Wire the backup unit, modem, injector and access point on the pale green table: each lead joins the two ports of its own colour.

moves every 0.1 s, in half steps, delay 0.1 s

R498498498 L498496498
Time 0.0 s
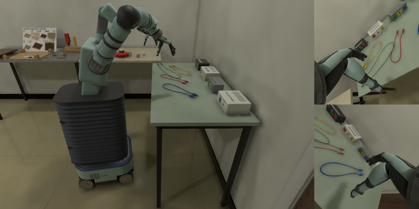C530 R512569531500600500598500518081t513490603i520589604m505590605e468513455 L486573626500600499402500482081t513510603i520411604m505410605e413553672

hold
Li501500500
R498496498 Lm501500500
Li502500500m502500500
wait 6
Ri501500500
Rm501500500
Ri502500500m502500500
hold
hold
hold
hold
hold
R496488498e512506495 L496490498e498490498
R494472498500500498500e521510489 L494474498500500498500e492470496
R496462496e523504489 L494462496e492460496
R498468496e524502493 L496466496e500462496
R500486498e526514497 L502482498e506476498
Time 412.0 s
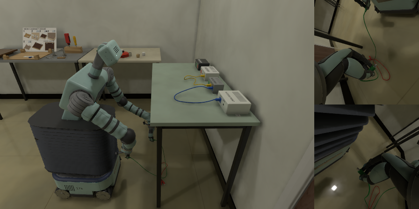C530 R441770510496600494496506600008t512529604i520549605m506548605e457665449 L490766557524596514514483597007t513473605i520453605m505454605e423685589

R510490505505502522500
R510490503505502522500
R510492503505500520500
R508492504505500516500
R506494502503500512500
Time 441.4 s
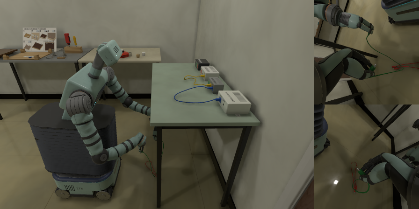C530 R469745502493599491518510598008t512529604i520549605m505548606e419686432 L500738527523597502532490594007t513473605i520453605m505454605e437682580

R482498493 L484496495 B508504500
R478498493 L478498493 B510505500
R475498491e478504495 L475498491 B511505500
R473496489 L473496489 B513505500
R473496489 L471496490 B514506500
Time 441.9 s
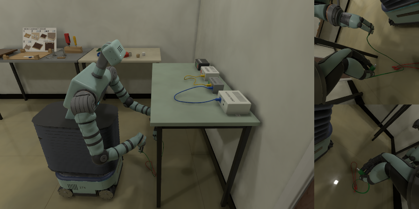C530 R469745502493599491518510598008t512529604i520549605m505548606e419687432 L500739527523597502532491594007t513473605i520453605m505454605e438683582

R473498489 L473498489e480510495 B514506500
R471498490 L471498490e480510493 B513506500
R473496489 L473496489 B512506500
R475496491 L473494491 B512505500
R478498493 L478496493 B511505500
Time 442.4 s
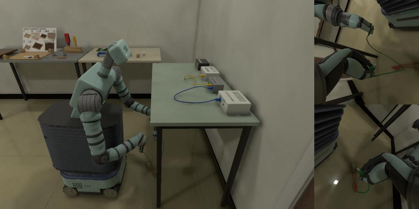C530 R469745502493599491518510598008t512529604i520549605m505548606e420687431 L500739528523597502532491594007t513473605i520453605m505454605e439686585

R480498493 L482498493 B510504500
R484496495 L484496493 B508503500
R488496495t502511496m500493496 L488496495 B505502500
B502501500
hold
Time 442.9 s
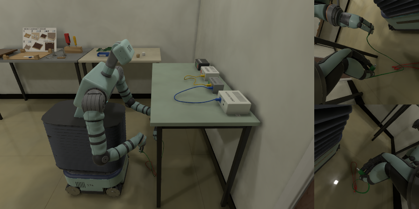C530 R469745502493599491518510598007t512529604i520549605m505548605e421687431 L501739528522597502532491594007t513473605i520453605m505454605e440687587

L498496500
hold
hold
R502498500500504502500
R504500500500510506500 L498496500498500498500
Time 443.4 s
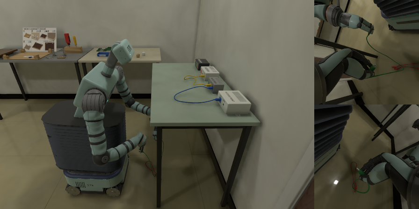C530 R469745502493599491518510598007t513528604i520549605m506548605e421687431 L500739528522597502532491594007t513473605i520453605m505454605e440687588

R508502500503518514500 L496496502494500498500
R514504499505526520500 L494498502492498496500
R516506499507532522500 L494498502492498496500
R516508497509536522500 L494498502492498496500
R516508497509536524500 L494498502490498497500
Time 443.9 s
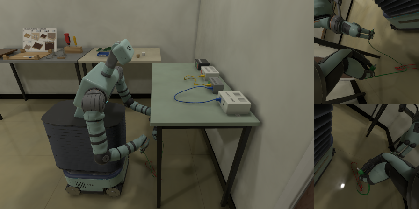C530 R472747502475597499538511592007t513528604i520549605m506548605e422688433 L500739528525597496531496595007t513473605i520453605m505454605e438687589

R518508497511536523500 L494498502490498495500
R518508497513536521500 L494498502490500495500
R516508495515536519500 L494498502490500497500
R516508495515536519500t501511497m499495498 L494498502490498497500
R514508495517536519500 L492498502490498497500
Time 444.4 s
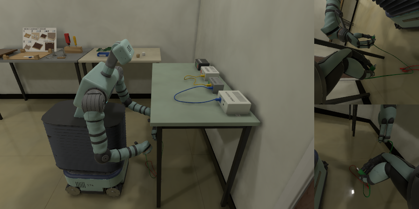C530 R477750501459588523565512575007t513528604i520549605m506548605e422688435 L498739528528595487529504595007t513473605i520453605m505454605e433688590

R514510495519536517500 L494498502492498496500
R514510495519536515500 L494500502492498494500
R514508495519536515500e485506521 L492500500490498495500
R514508495521536515500 L494498500490496497500
R512510497523536513500 L494498502490496497500
